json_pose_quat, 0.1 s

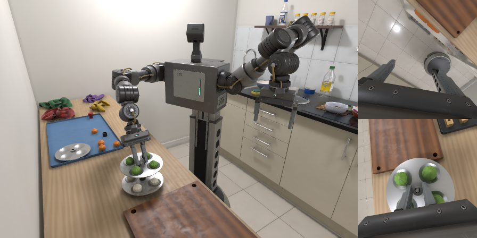R 654 102 131, 20 45 -87, 91 -41 0, 26. L 388 528 320, 0 0 -100, 0 -100 0, 110. Base. Camera 1187 655 643, -76 -52 -39, -57 82 0
{"right": {"position": [0.654, 0.102, 0.131], "rotation": [0.140, -0.811, -0.527, -0.214], "gripper": 0.026}, "left": {"position": [0.388, 0.528, 0.320], "rotation": [0.000, 1.000, 0.000, 0.000], "gripper": 0.110}, "base": [0.000, 0.000, 0.000]}

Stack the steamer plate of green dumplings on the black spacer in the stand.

{"right": {"position": [0.654, 0.101, 0.098], "rotation": [0.140, -0.811, -0.526, -0.215], "gripper": 0.021}}
